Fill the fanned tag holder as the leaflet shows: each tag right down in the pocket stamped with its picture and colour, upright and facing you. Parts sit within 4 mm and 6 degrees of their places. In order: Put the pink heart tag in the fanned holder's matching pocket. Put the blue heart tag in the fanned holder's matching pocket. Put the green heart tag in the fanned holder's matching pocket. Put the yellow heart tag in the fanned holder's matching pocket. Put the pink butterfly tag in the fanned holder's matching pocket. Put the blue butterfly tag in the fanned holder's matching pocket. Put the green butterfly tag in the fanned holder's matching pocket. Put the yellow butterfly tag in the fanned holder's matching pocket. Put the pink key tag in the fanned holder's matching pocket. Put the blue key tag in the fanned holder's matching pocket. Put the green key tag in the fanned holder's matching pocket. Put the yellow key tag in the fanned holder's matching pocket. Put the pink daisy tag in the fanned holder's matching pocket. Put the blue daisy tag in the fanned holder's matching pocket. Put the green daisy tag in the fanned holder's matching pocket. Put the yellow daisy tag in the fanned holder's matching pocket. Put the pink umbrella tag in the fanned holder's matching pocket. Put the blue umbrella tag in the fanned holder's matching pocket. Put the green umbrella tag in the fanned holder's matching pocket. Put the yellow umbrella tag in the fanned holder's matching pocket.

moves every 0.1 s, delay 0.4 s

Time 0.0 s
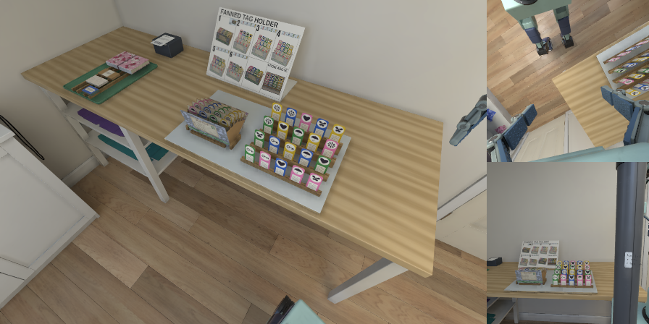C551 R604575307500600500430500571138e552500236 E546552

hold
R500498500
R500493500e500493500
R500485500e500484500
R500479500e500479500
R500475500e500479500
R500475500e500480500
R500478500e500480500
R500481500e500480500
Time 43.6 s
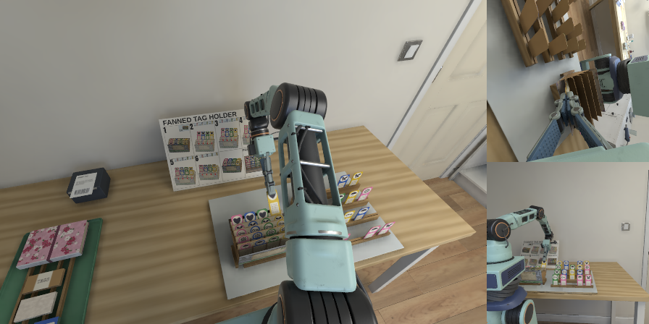C545 R524661375519569430518427434000e528565352 E485545

R503508491
R501504496500500500514
R500501499
hold
hold
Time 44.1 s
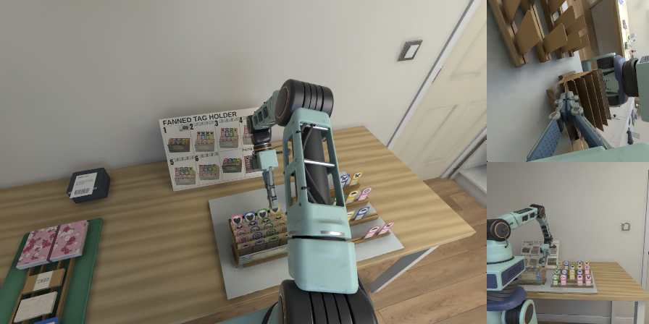C545 R526669366519569430518428433000e530563351 E485545

hold
hold
R498490510
R498479520500500501500
R509472523503500501500
R523470520507500502500
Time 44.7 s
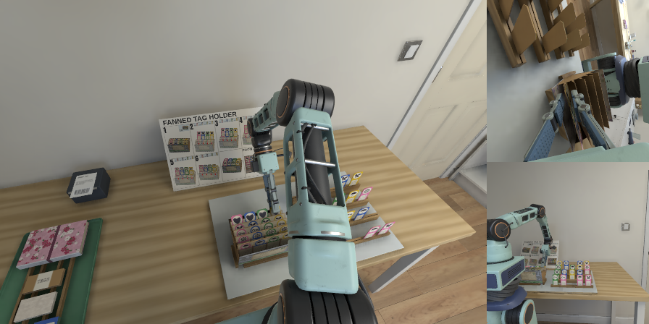C545 R526670365519569430518428433020e530563351 E485545

R538477507510500503500
R548487493512500503500
R553493486512500503500
R552495485512500503500
R552496485512500503500
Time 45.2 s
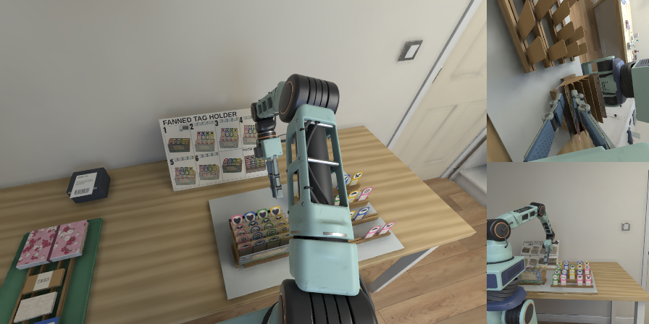C545 R530659374518573434519431430020e532558349 E485545

R552496485512500503500
R553496485512500503500
R553496485512500503500
R552496485512500503500
R552496485512500503500
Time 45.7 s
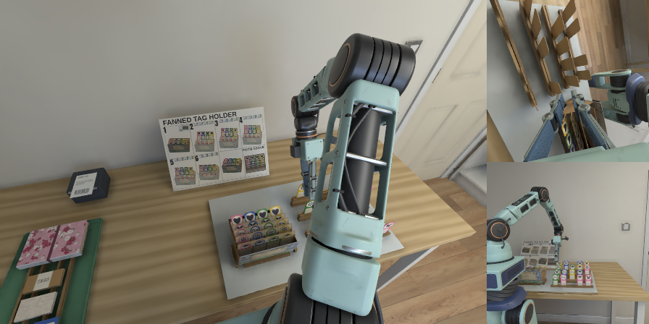C545 R561655367512588454523452415020e551534331 E485545

R551496485511500503500
R553496485512500502500
R552496485512500502500
R551499485512500503500
R547511487511500503500
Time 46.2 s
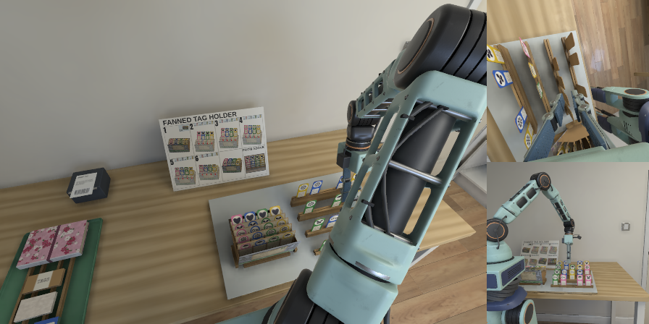C545 R589653359506597475525474407020e564526313 E485545

R539523489509500502500
R524529493505500501500
R510527497502500500500
R502516500
hold
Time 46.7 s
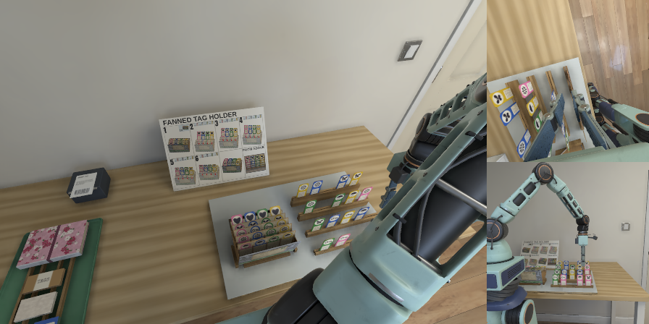C545 R615653352501600495526495404020e576526301 E485545

R499500500
hold
R500501500
R500507500
R500514501
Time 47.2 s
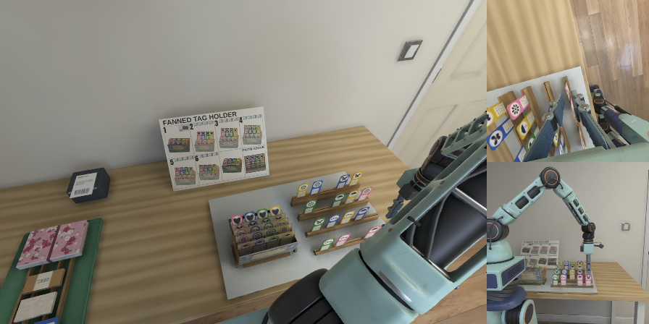C545 R621664350500600500526500403020e583532300 E485545

R500516501501500500500
R500514500
R500508499
hold
hold
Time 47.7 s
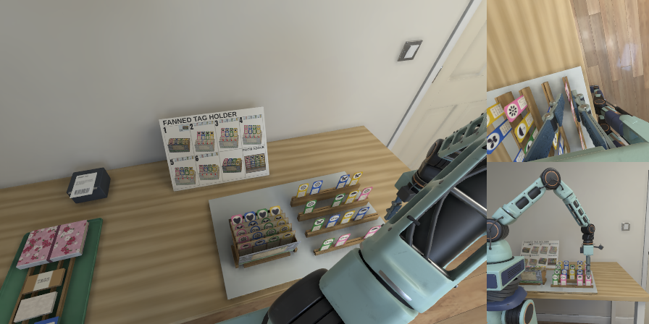C545 R621667350500600500526500403020e584533302 E485545

R500500500500500500480
hold
hold
hold
hold
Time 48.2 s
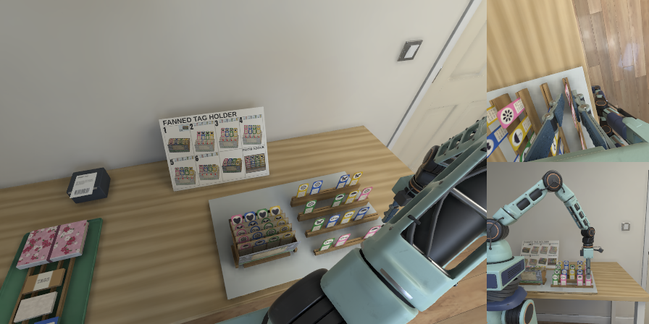C545 R621671350500600501526500403020e586535302 E485545

hold
hold
hold
R499487500
R499472500
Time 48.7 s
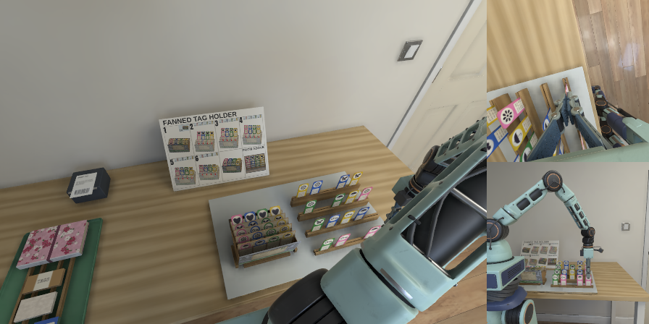C545 R621671350500600501526501403000e586535302 E485545

R500459500
R499452500
R495449501499499500500
R488453501498500500500
R472469503495500500500
R457487504493500499500
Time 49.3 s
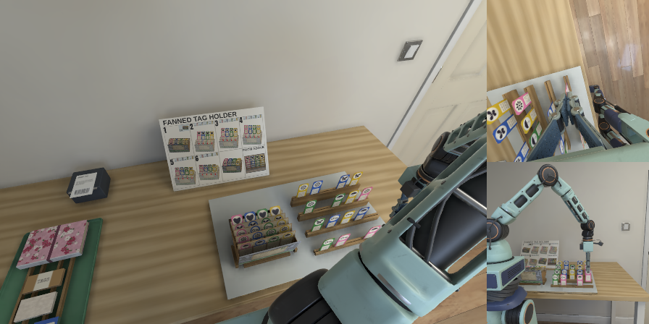C545 R621655351500600501526501403000e580527297 E485545

R449498505493500498500
R447501505493500499500
R448503505492500499500
R448504506492500499500
R448503505493500499500
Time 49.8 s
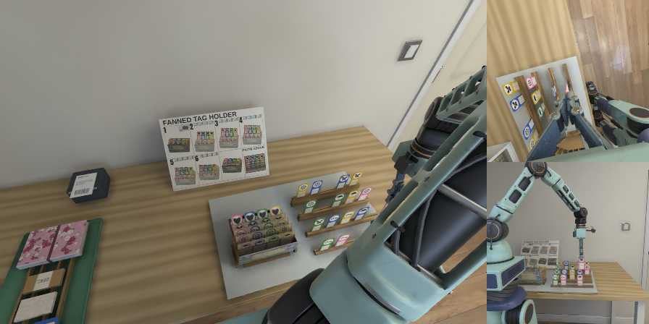C545 R606640352502600494526493404000e568518296 E485545

R448502505493500499500
R449502505493500499500
R449503506493500499500
R449503505493501499500
R449503505493501499500
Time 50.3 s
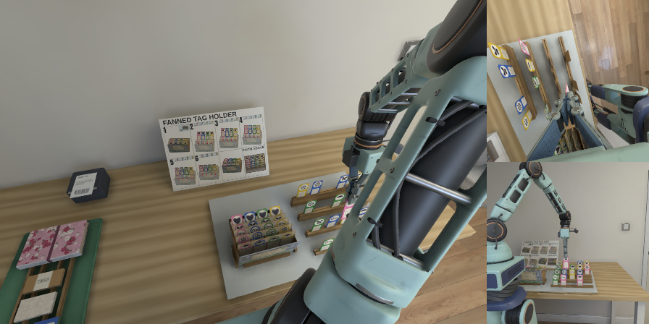C545 R575642355506598479526478406000e554516305 E485545

R449503505493500499500
R448503505493500499500
R448503506494500498500
R448503505493500498500
R448503505493500499500
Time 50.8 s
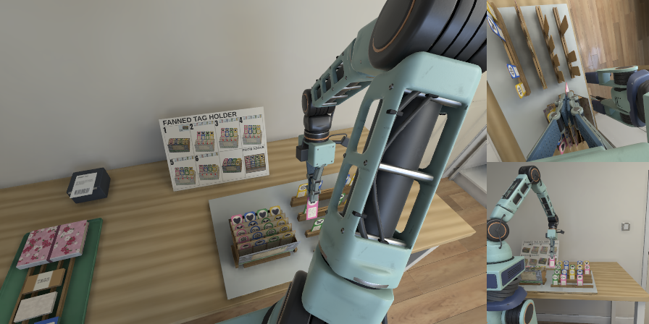C545 R549643357509594467524466409000e547518313 E485545

R448503505493500499500
R448503505493500499500
R448503505493500499500
R449503505494500499500
R453505503494500499500
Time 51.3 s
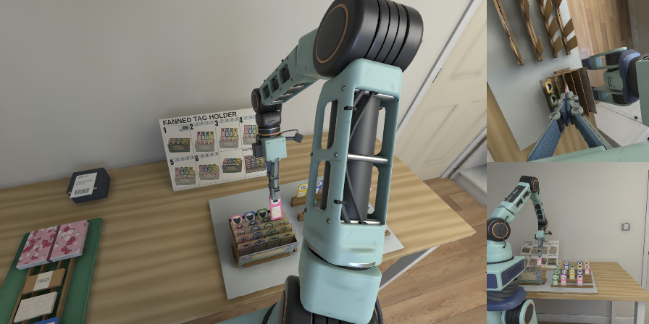C545 R521645360512589455523453415000e536525326 E485545

R470511496496501499500
R490517490
R500512492
hold
hold
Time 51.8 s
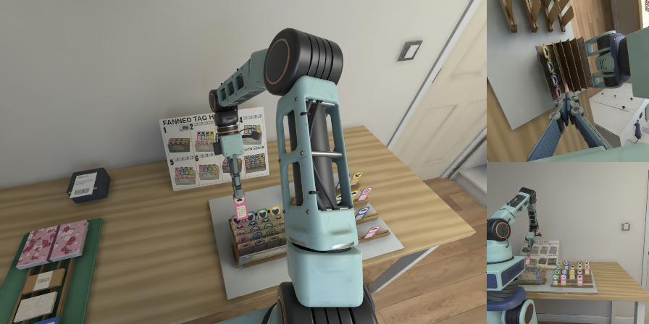C545 R493648361515581444521442421000e521540339 E485545

hold
R501506499
R501512499499499500500
R501514496
R501514493
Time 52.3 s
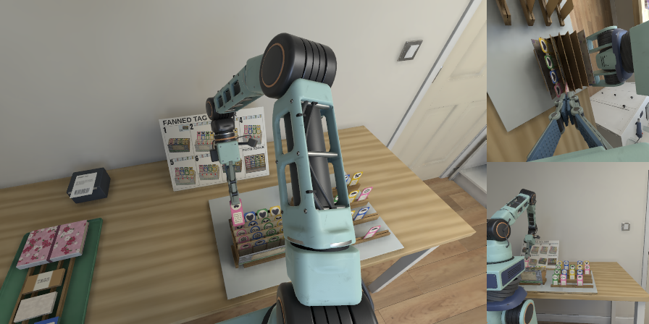C545 R493651359515582444521442421000e521540339 E485545

R503517488501500500500
R504521484
R504519485
R504516488
R502510493
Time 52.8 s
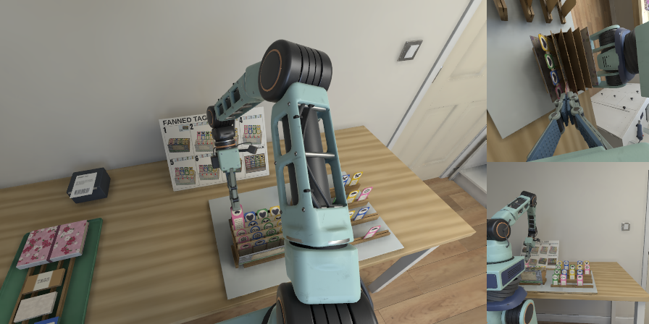C545 R494657357515581443522441422000e520543341 E485545

R501505497500500500514
hold
hold
R500500500
hold
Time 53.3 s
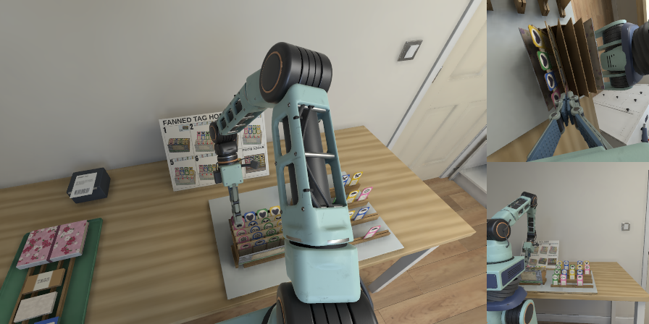C545 R495666350515581444522442422001e521544342 E485545

hold
R499489508
R500478516501500500500
R511474524503500501500
R525476527505500501500
R539484525507500502500
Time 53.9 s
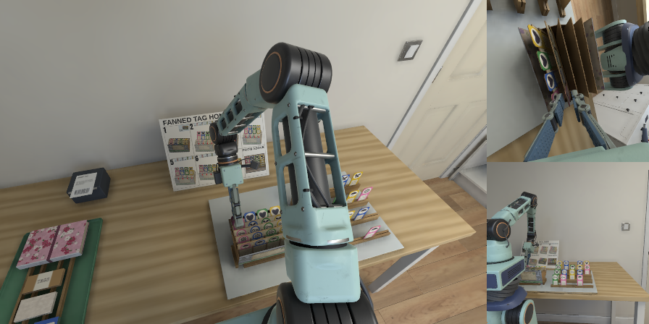C545 R495664352515581444522442422020e521544342 E485545

R548494520508500502500
R550499517508500502500
R551499518508500502500e529490488
R550499517508500502500
R550499518509500502500
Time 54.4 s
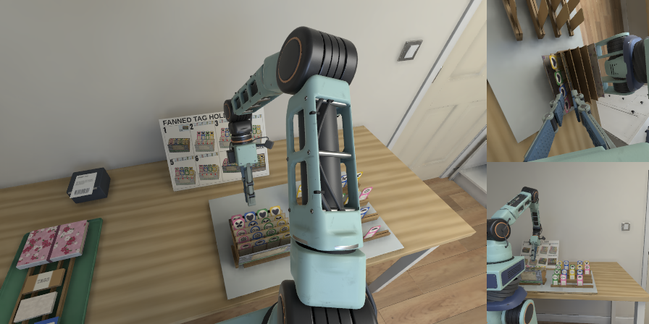C545 R510654364513587453523451416020e530536337 E485545

R550499518509500502500
R550499518509500502500
R550499518509500502500
R551499517509500502500
R551499518509500502500
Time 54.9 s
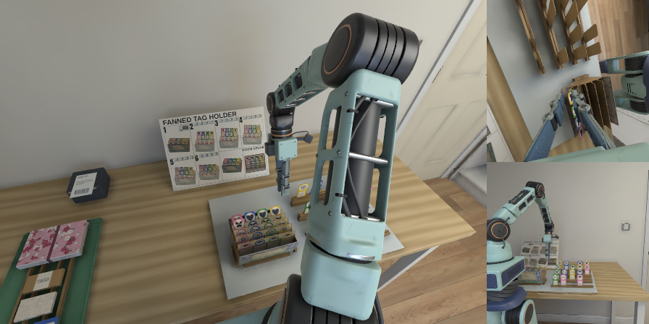C545 R536654373509594466525465410020e542532331 E485545

R550499518509500502500
R550499518509500501500
R550499517509500501500
R550499517509500502500
R548499517509500502500
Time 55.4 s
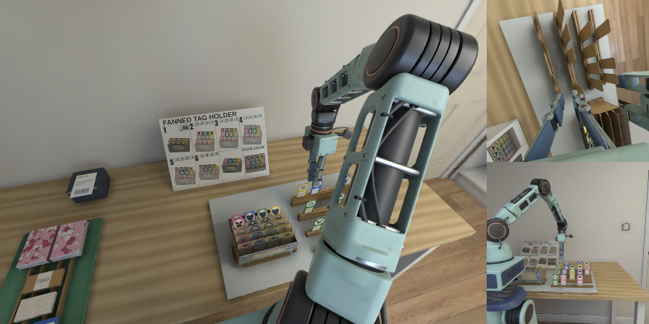C545 R566653384504598483526483405020e558532325 E485545

R538503513507500501500
R525506509505500500500
R511505505
hold
R500500500
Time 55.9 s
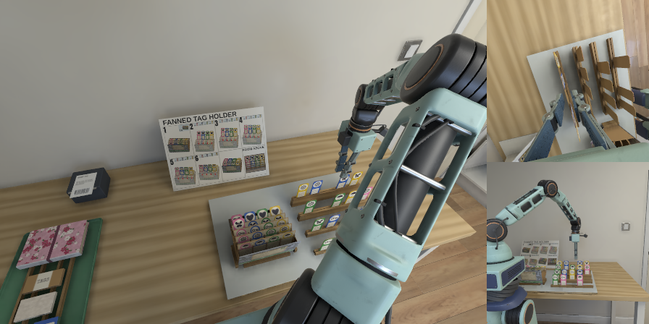C545 R590653393500600497526497403020e569536322 E485545

R500500500500500500500
hold
R500501500
R500508500
R500515501
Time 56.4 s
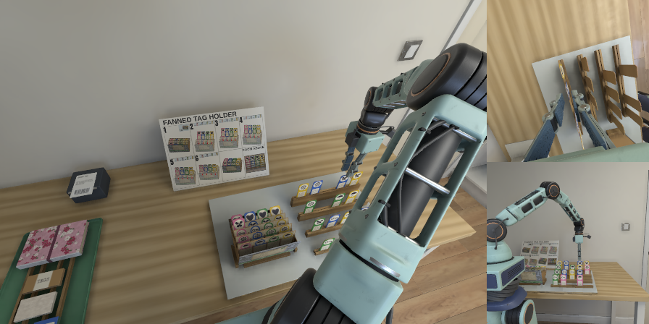C545 R595654394500600500526500403020e573539322 E485545

R500517501
R501515501
R500508500
R500503500
hold
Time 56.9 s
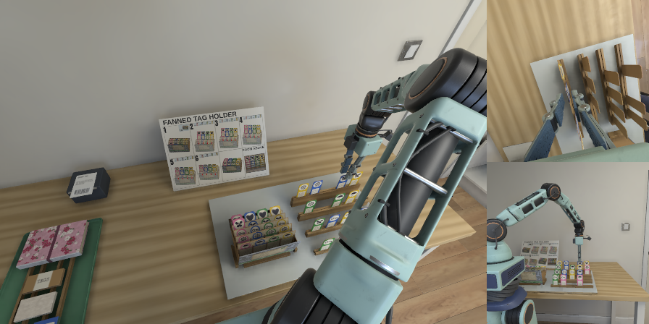C545 R595659395500600500526500403020e573541323 E485545

R500500500500500500480
hold
hold
hold
hold
hold
